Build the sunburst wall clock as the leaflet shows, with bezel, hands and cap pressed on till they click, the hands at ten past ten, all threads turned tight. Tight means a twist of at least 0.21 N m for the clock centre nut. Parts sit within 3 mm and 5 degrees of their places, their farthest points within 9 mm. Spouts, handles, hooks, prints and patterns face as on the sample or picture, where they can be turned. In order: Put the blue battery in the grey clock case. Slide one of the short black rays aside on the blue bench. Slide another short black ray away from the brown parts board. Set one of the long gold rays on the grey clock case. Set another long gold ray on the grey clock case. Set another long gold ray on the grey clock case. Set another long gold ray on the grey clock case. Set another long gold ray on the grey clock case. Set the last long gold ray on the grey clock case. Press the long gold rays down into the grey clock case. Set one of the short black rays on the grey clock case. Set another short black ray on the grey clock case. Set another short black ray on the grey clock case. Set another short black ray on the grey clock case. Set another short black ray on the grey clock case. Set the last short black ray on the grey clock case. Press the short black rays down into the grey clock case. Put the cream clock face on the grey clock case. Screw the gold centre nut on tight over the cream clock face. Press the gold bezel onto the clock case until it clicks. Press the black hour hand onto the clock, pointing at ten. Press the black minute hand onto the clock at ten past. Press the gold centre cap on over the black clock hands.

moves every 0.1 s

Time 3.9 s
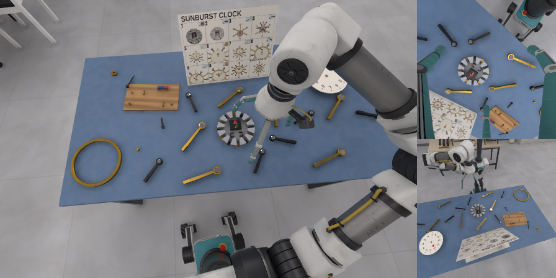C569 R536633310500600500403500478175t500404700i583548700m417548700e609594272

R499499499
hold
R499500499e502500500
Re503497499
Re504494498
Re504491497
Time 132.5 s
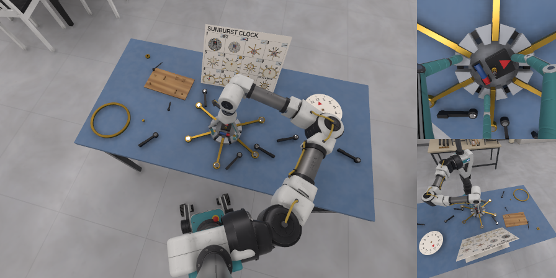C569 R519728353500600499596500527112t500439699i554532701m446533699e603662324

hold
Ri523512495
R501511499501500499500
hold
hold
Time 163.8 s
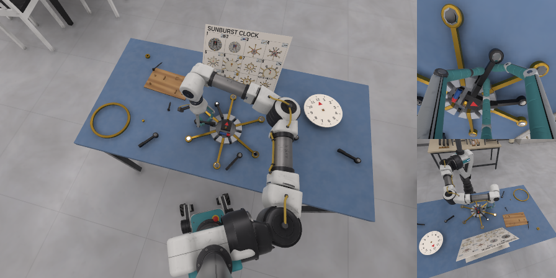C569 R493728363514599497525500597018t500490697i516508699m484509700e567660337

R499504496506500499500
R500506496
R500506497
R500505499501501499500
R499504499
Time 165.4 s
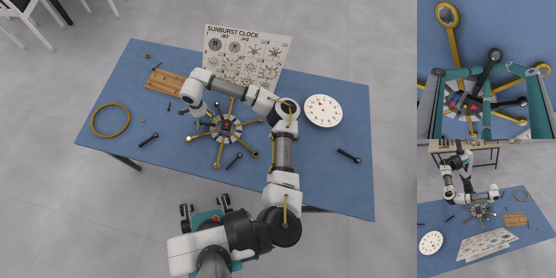C569 R493730363515599502525494597028t500484697i520510700m480512700e568660337

R495481497500498500500t500492502m498501499
R489479495500496501500t500496501
R476483491500491501500
R462489487500486502500
R447495483499480503500t500499500
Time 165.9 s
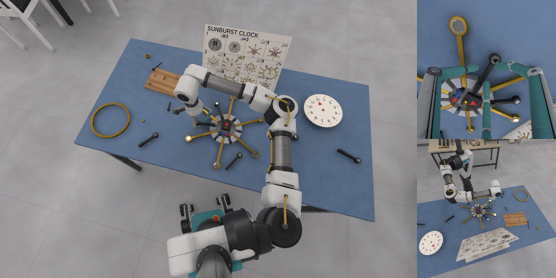C569 R487723361514599503517494598037t500476699i522512700m478513699e563657338

R436498480499476504500
R429499477498473504500
R426499476498472504500
R425499476498472504500
R425499476498472504500
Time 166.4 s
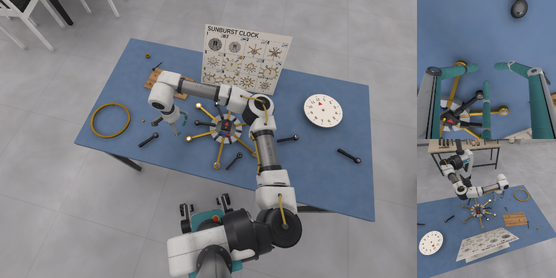C569 R458723353507600504480497598038t500475699i522512700m478513699e541657339

R426499476497472504500
R427499477497472504500
R433499479497474504500
R442499482498478503500
R457498486498484502500
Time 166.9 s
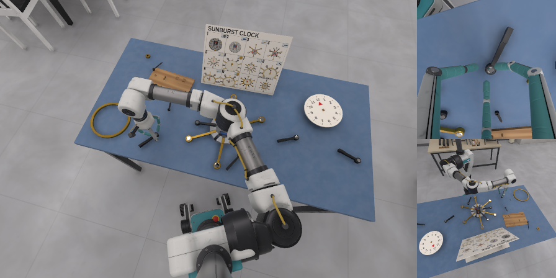C569 R430723344501600501445500584038t500475699i522512700m478513699e517657334

R471498490499489502500
R485499494
R494499497500497501500
hold
hold
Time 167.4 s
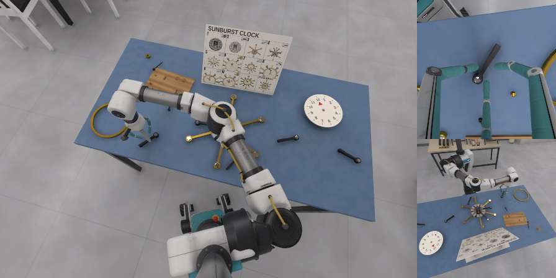C569 R422723341500600500437500578038t500475699i522512700m478513699e511657331

hold
R501506499
R502513499
R502520498
R501522498
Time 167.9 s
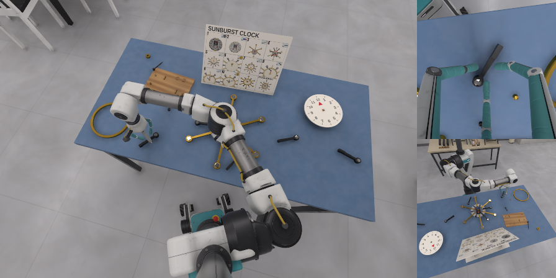C569 R423727341500600500437500578038t500475699i522512700m478513699e512659332

R500519498
R500515499
R500508499
hold
hold
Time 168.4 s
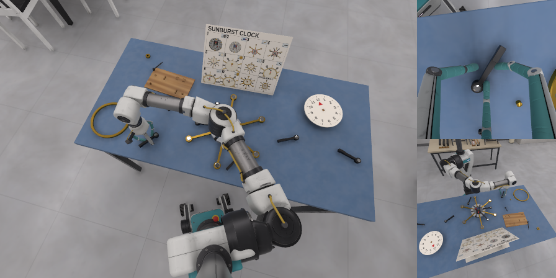C569 R423732341500600500437500578038t500475699i522512700m478513699e512662332

hold
Rt500504501i493497499m506497500
R499499499t500510498i493497500
Rt500511497m505497500
Rt500511497m502498500
Rt500508499
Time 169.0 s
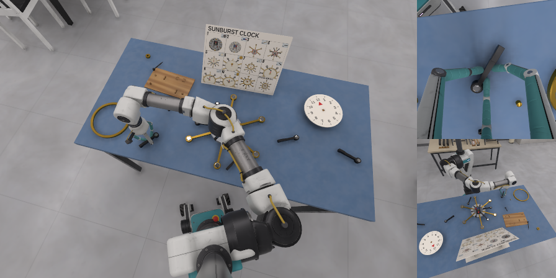C569 R423733341500600500437500578020t500488697i516510700m484509699e512662332

Rt500507499
Rt500508498i499498499m501499500
Ri499497499m502498500
Ri499495498m502496500
Ri498493498m502494499
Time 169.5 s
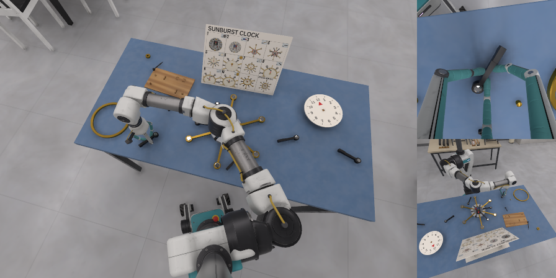C569 R423732341500600500437500578018t500491697i516510699m485510700e512662332

Ri498491498m502492499
Ri498490498m502491498
hold
hold
R500493499
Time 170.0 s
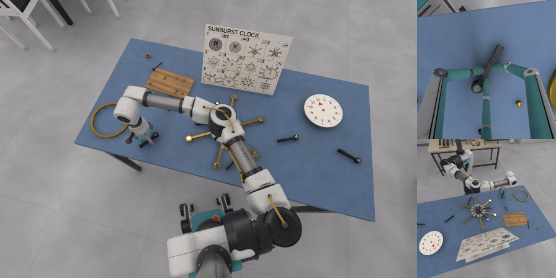C569 R423732341500600500437500578018t500489697i516507699m485508700e512662331

R500486499500501500500
R504478498500505500500
R510475498500512500500
R522480497500523501500
R532489496499535501500
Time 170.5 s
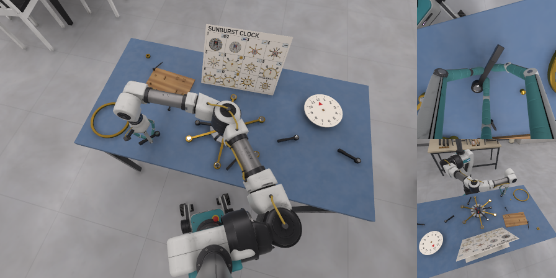C569 R427725341499600500450499587018t500489697i516507699m485508700e515658333

R542496495499545502500
R548499495499552502500
R552499494500556503500
R553499494500558503500
R553499493500558502500e555511505
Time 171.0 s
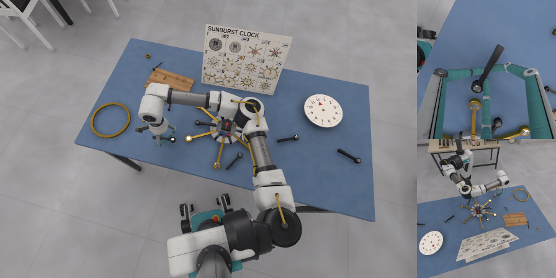C569 R447725339495600502523499597018t500489697i516507699m485508700e537661339

R552499493500558502500
R551499493501558502500
R551499493501558501500
R551499493502558501500
R551499493502558501500
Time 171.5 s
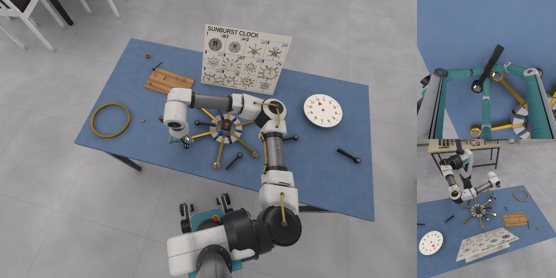C569 R466725338495600507583500556018t500489697i516507699m485508700e557664339

R551499493502558501500
R551499494502558500500
R550499494502558499500e537496493
R549499494502558499500e536487492
R546500495502554499500e533487491
